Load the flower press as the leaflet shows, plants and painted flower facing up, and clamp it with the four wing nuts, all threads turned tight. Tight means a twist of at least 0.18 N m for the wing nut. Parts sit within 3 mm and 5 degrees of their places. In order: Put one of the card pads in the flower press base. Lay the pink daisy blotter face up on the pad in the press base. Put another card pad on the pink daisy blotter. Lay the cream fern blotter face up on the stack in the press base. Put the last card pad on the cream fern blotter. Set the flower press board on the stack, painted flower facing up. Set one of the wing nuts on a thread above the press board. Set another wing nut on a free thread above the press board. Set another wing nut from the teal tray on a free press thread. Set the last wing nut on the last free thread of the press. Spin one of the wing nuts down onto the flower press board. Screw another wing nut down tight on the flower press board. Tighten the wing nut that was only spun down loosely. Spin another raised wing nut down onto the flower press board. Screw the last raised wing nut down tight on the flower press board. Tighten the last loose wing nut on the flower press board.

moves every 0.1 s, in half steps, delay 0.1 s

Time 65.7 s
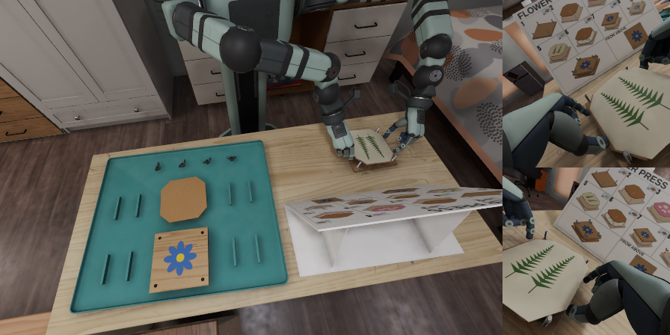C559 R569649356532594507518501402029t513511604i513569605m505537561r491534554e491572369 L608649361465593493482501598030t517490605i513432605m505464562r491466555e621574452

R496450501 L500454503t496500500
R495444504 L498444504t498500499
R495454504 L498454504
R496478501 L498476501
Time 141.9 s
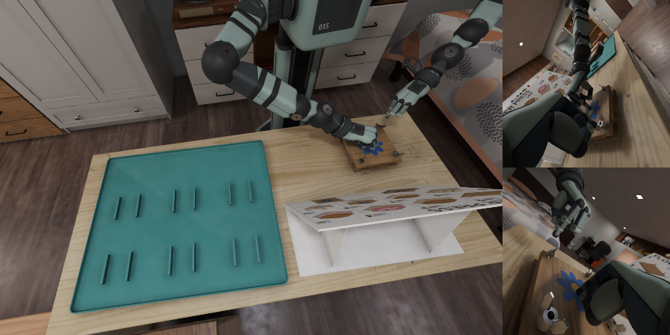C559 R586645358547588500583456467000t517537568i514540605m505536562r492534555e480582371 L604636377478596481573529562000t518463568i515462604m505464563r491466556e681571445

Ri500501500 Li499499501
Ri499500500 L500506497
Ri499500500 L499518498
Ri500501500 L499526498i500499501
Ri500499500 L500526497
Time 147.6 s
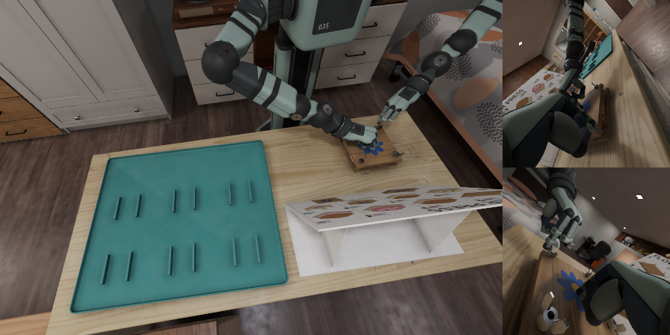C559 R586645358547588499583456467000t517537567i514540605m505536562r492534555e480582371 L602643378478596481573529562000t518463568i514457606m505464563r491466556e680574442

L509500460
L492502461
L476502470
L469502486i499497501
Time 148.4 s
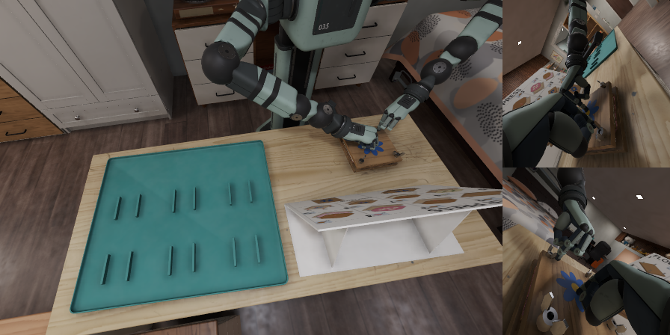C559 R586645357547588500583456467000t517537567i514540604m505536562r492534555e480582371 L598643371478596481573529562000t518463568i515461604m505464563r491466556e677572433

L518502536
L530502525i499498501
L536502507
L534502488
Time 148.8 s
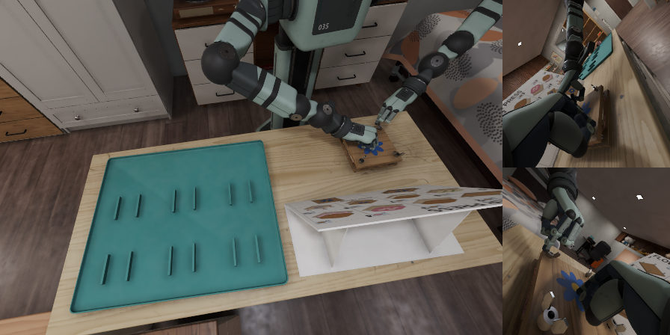C559 R586645358547588500583456467000t517537567i514541605m505536562r492534555e480582371 L600643378478596481573529562000t518463568i514458605m505464563r491466556e680573440

L525502470i500501500
L512502460i500503499
L495500458
L481500469e487502467
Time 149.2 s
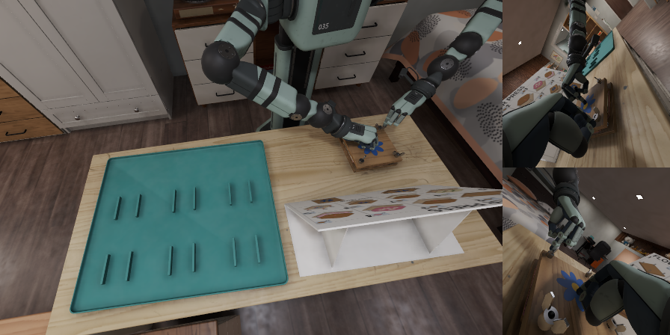C559 R586645358547588499583456467000t517537567i514540605m505536562r492534555e480582371 L605643374478596481573529562000t518463568i514459605m505464563r491466556e679573440

L469500484i499498501e488508471
L470500498e492502481
L478500507i499497501
L485500510i499496501
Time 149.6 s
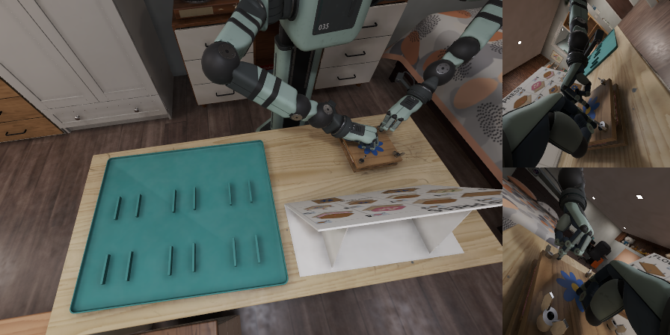C559 R586645357547588500583456467000t517537567i514540605m505536562r492534555e480582371 L600643370478596481573529562000t518463568i515462604m505464563r491466556e677573434

Li499496501
hold
Li500501500
Li500501500
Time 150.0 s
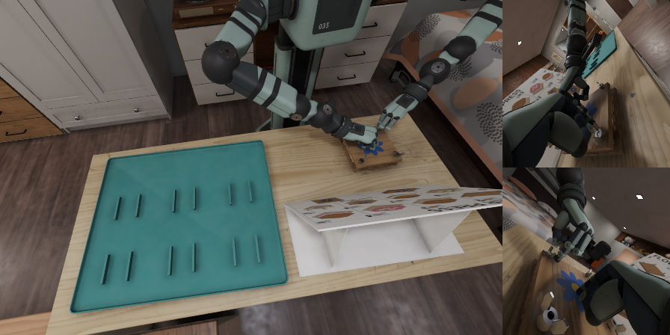C559 R586645358547588500583456467000t517537567i514540605m505536562r492534555e480582371 L598643371478596481573529562000t518463568i514458605m505464563r491466556e677573433

Li500502499
Li500501500
hold
L503502500i499498501
Li500501500
Li500502499
Li500503499
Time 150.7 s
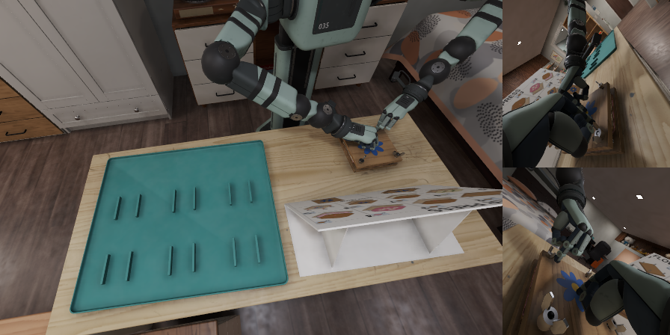C559 R586645358547588500583456467000t517537567i514540605m505536562r492534555e480582371 L598643371478596481573529562000t518463568i514458605m505464563r491466556e677573433

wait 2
L505480496500498500500
L509464488500494500500i500503499
L520470467500484500500
L529488446500474500500i500501500
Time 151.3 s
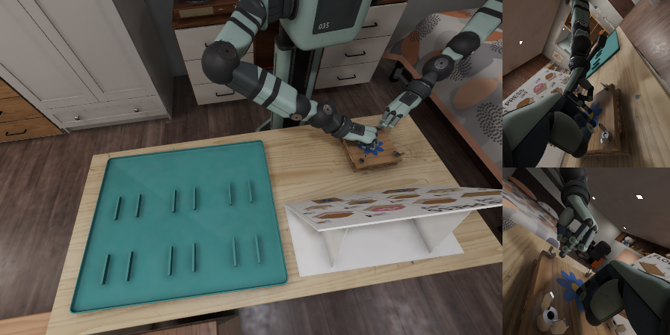C559 R586645358547588500583456467000t517537567i514540605m505536562r492534555e480582371 L599639370478596481571529564000t518463568i514460605m505464563r491466556e677571434

L533496436500468500500i500499500
L534498437500468500500
L533498441500472500500
L527498451500476500500e489502483
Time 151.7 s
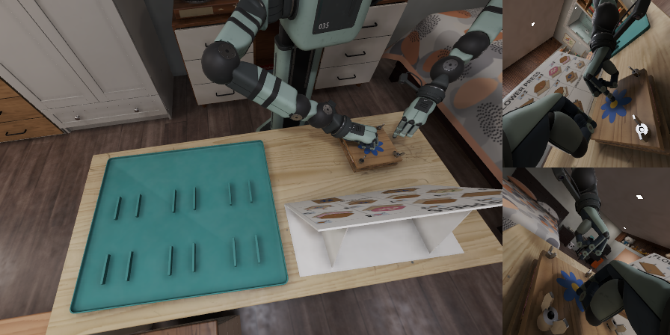C559 R586645357547588500583456467000t517537567i514540605m505536562r492534555e480582371 L605637357483596476556529578000t518463568i515461604m505464563r491466556e675569431

L516500472500486500500i500499501e495506491
hold
Ri500501500
Li500499500
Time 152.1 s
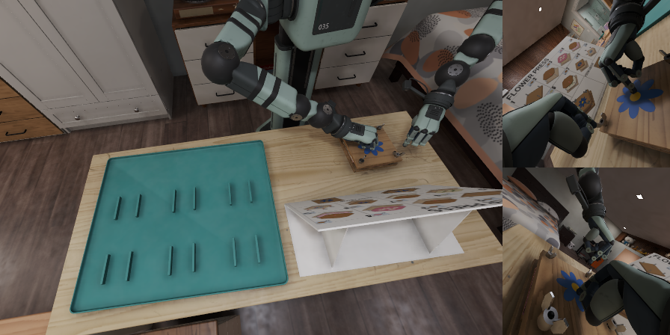C559 R586645357547588500583456467000t517537567i514540605m505536562r492534555e480582371 L609637350486596475547529584000t518463568i515461604m505464563r491466556e674569428

hold
Ri499502500
Ri499504501 L502502499i500501500
Ri499500500 L499512498
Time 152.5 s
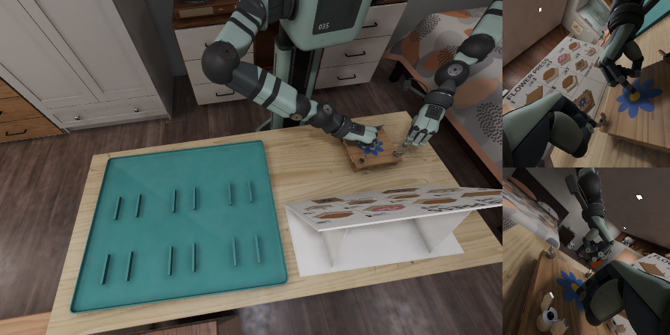C559 R586645357547588500583456467000t517537567i514541604m505536562r492534555e480582371 L609637350486596475547529584000t518463568i515460604m505464563r491466556e674569428

Ri500499500 L496522498500502500500i500501500
L497524500i500499500
L502522499
Ri499502501 L507514492
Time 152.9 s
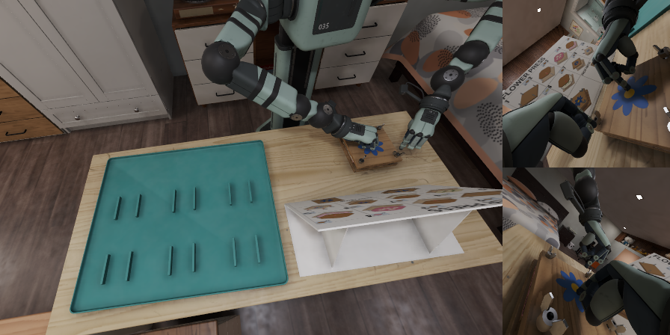C559 R586645357547588500583456467000t517537567i514540604m505536562r492534555e480582371 L608641350486596475548529583000t518463568i515461604m505464563r491466556e673571427

L509506485
Ri500501500 L509502475i499499501
Ri500499500 L502502468
L488500469
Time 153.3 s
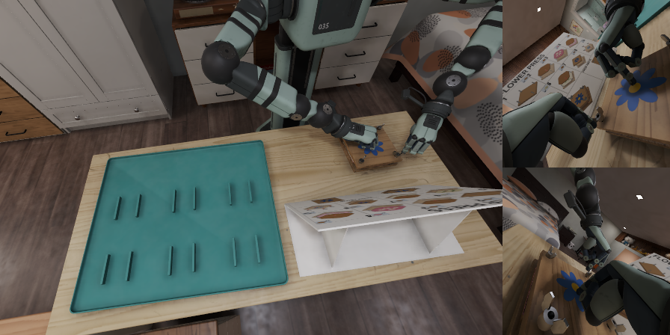C559 R586645358547588500583456467000t517537567i514541605m505536562r492534555e480582371 L610642346486596475548529583000t518463568i515463604m505464563r491466556e672572426

Ri500501500 L476500476i499497501
Ri500499500 L468500492
L463500508i499495502
Ri500499500 L473500527i499495502
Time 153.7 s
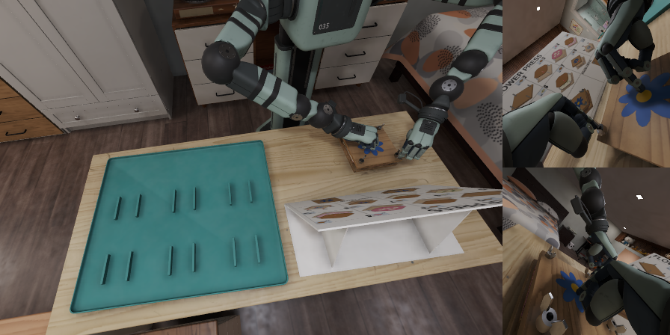C559 R586645357547588500583456467000t517537567i515540604m505536562r492534555e480582371 L605642343486596475547529583000t518463568i515463603m505464563r491466556e668572421

L487500538
Ri499500500 L508500539i500498500
Ri499500500 L523502533e524506534
Ri499500500 L534502514i500503499e521508530
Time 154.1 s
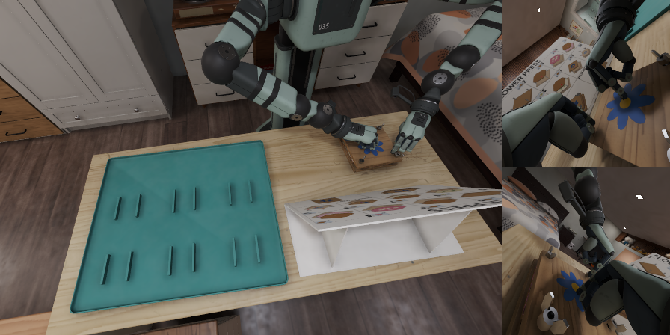C559 R586645358547588500583456467000t517537567i514540605m505536562r492534555e480582371 L603642350486596475547529583000t518463568i514454606m505464563r491466556e670571423

Ri499500500 L538502496
Ri500499500 L533502477i501506499
L523502464
L503502459
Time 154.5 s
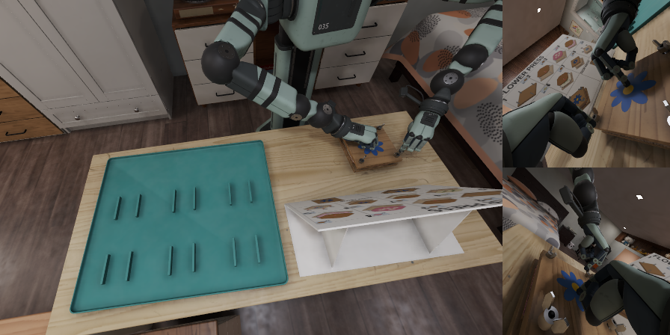C559 R586645358547588499583456467000t517537567i514541605m505536562r492534555e480582371 L609642348486596475548529583000t518463568i515460604m505464563r491466556e673572427

L487502464i500499500
L473500478i499497501
L464500493
L466500512i499497501
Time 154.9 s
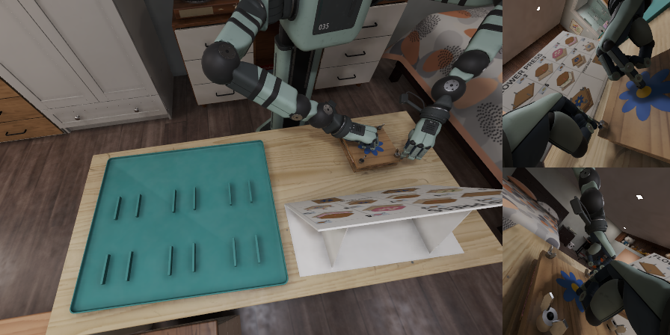C559 R586645357547588500583456467000t517537567i515540604m505536562r492534555e480582371 L606642342486596475547529583000t518463568i515463603m505464563r491466556e669572421

L474500528i499497501
L491500537
L508500539i500499500
L525502529i500499500
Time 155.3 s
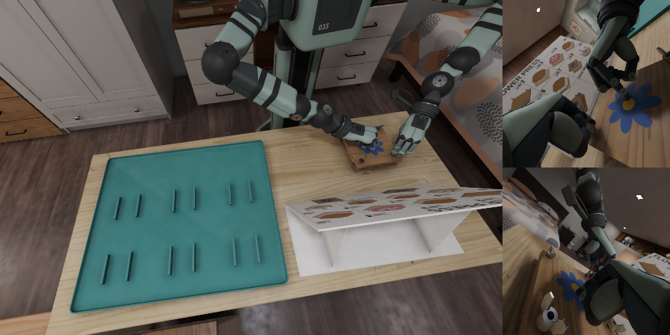C559 R586645357547588500583456467000t517537567i514540605m505536562r492534555e480582371 L602642348486596475547529583000t518463568i514456606m505464563r491466556e669572421

L534502514
L536502494i500503499e512506519
L534502476i500505498e504508505
L522502463i500505498
